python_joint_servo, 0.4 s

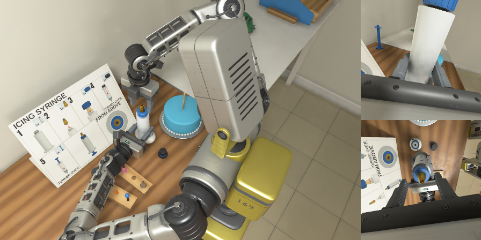R joints 147 14 -130 105 -37 68 146, 372 -57 1160, 0 0 -100, -100 -4 0, 58. L joints 63 40 -94 107 2 21 -121, 371 -67 1026, 0 -100 -5, -100 0 0, 45. Torso joints 471. Base. Camera -20 452 1915, 26 -55 -79, -86 -50 6
right.servo_j([2.571, 0.252, -2.261, 1.826, -0.639, 1.181, 2.543])
right.gripper.move(0.058)
left.servo_j([1.099, 0.696, -1.641, 1.870, 0.030, 0.373, -2.115])
left.gripper.move(0.045)
torso.move(0.471)
base.move(0.000, 0.000, 0.000)

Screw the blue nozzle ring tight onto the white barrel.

right.servo_j([2.393, 0.085, -2.238, 1.479, -0.633, 1.251, 2.449])
left.servo_j([1.075, 0.794, -1.637, 1.955, 0.048, 0.367, -2.087])
left.gripper.move(0.035)
